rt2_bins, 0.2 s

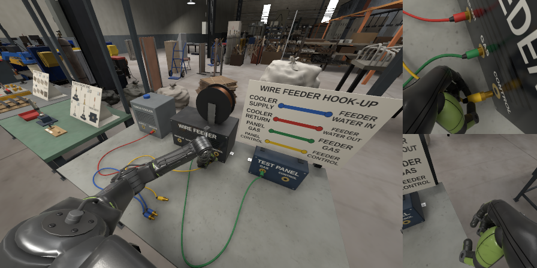R 408 -310 250, 24 44 -87, 70 -70 -16, 12, tips 17 27 106, 17 67 108, 6 43 74, -10 40 66, -21 39 60. L 554 210 42, 47 -51 -72, -1 -82 58, 4, tips 17 -33 107, 18 -58 108, 7 -46 62, -10 -43 56, -22 -42 51. Base. Camera 99 40 599, 70 37 -61, 47 -88 0

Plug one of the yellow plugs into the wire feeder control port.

0 128 128 128 128 128 128 222 128 128 128 128 128 128 128 128 128 128 128 128 128 128 128 128 128 128 128 128 128 255 128 128 128 128 128 128 128 128 128 128 128 128 128 128 128 128 128 128
